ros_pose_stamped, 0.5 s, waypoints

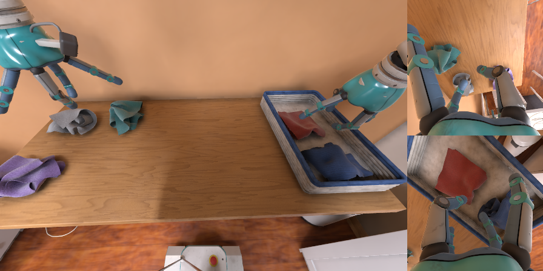R 435 -330 110, 26 -2 -97, -96 8 -26, 35, tips 0 -28 123, 76 0 122, 0 20 123, -76 0 122. L 410 273 180, 0 -1 -100, -86 -50 0, 30, tips 0 13 123, 98 0 107, 0 -30 123, -99 0 106. Base. Head 0 48. Camera 155 0 354, 67 0 -74, 0 -100 0
right_pose: {position: {x: 0.4348, y: -0.3301, z: 0.1104}, orientation: {x: -0.673, y: 0.729, z: -0.096, w: 0.087}}
right_gripper: {position: 0.0349}
right_thumb: {thumb_x: 0.0000, thumb_y: -0.0282, thumb_z: 0.1232}
right_index: {index_x: 0.0761, index_y: 0.0000, index_z: 0.1217}
right_middle: {middle_x: 0.0000, middle_y: 0.0201, middle_z: 0.1231}
right_ring: {ring_x: -0.0756, ring_y: 0.0000, ring_z: 0.1216}
left_pose: {position: {x: 0.4104, y: 0.2735, z: 0.1796}, orientation: {x: 0.867, y: -0.498, z: 0.003, w: 0.002}}
left_gripper: {position: 0.0301}
left_thumb: {thumb_x: 0.0000, thumb_y: 0.0134, thumb_z: 0.1234}
left_index: {index_x: 0.0983, index_y: 0.0000, index_z: 0.1066}
left_middle: {middle_x: 0.0000, middle_y: -0.0300, middle_z: 0.1231}
left_ring: {ring_x: -0.0989, ring_y: 0.0000, ring_z: 0.1059}
base: {forward: 0.0000, left: 0.0000, turn_left: 0.000}
head: {pan: 0.001, tilt: 0.838}

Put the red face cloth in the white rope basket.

right_pose: {position: {x: 0.4453, y: -0.3307, z: 0.0370}, orientation: {x: -0.712, y: 0.621, z: -0.244, w: 0.219}}
right_gripper: {position: 0.0351}
right_thumb: {thumb_x: 0.0000, thumb_y: -0.0280, thumb_z: 0.1227}
right_index: {index_x: 0.0758, index_y: 0.0000, index_z: 0.1218}
right_middle: {middle_x: 0.0000, middle_y: 0.0203, middle_z: 0.1231}
right_ring: {ring_x: -0.0763, ring_y: 0.0000, ring_z: 0.1217}
left_pose: {position: {x: 0.4105, y: 0.2736, z: 0.1796}, orientation: {x: 0.867, y: -0.498, z: 0.003, w: 0.002}}
left_gripper: {position: 0.0300}
left_thumb: {thumb_x: 0.0000, thumb_y: 0.0136, thumb_z: 0.1236}
left_index: {index_x: 0.0987, index_y: 0.0000, index_z: 0.1065}
left_middle: {middle_x: 0.0000, middle_y: -0.0301, middle_z: 0.1230}
left_ring: {ring_x: -0.0993, ring_y: 0.0000, ring_z: 0.1056}
base: {forward: -0.0001, left: 0.0000, turn_left: 0.000}
head: {pan: 0.002, tilt: 0.838}
